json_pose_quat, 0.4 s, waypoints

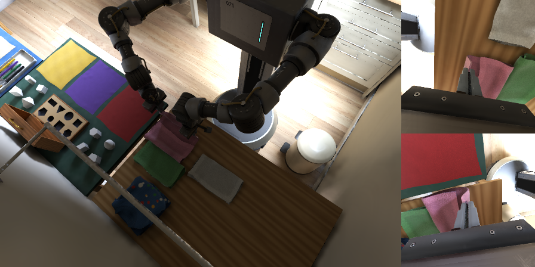R 502 -211 891, -6 4 -100, -100 0 6, 4. L 503 1 891, -6 -3 -100, 100 0 -6, 3. Base. Camera 775 355 1949, -25 -28 -93, -61 79 -8
{"right": {"position": [0.502, -0.211, 0.891], "rotation": [0.009, 0.706, -0.708, -0.035], "gripper": 0.004}, "left": {"position": [0.503, 0.001, 0.891], "rotation": [0.010, -0.707, -0.706, 0.034], "gripper": 0.003}, "base": [0.000, 0.000, 0.000]}

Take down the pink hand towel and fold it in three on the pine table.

{"right": {"position": [0.595, -0.212, 0.868], "rotation": [-0.038, 0.708, -0.704, -0.040], "gripper": 0.002}, "left": {"position": [0.596, 0.002, 0.869], "rotation": [-0.039, -0.706, -0.706, 0.040]}}
